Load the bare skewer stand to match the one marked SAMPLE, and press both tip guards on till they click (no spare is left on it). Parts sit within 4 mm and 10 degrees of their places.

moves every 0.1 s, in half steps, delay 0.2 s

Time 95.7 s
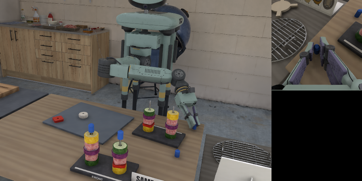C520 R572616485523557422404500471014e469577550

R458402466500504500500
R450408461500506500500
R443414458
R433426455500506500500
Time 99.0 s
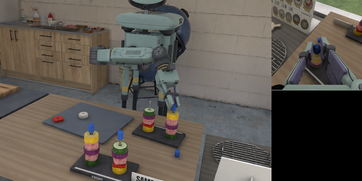C520 R543589466517557420402499479016e456568561

R502494500
hold
R502492500
hold
hold
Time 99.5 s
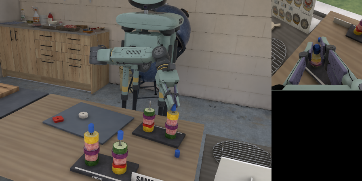C520 R543589466517558420402499479016e456568561

R500500500500500500500
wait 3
R500500500500500500525
hold
hold
R500500500
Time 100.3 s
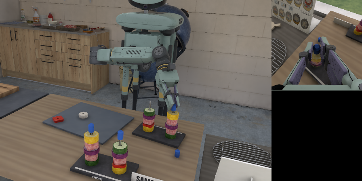C520 R543589466517558420402499479018e456568561

hold
hold
hold
hold
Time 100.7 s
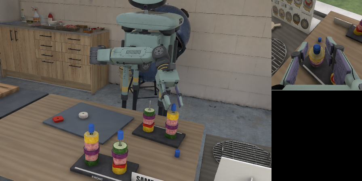C520 R543589466517558420402499479042e456568561

R500474496
R501450488500496498500
R500444466500484498500
R498460442500470500500
R497488432500464500500
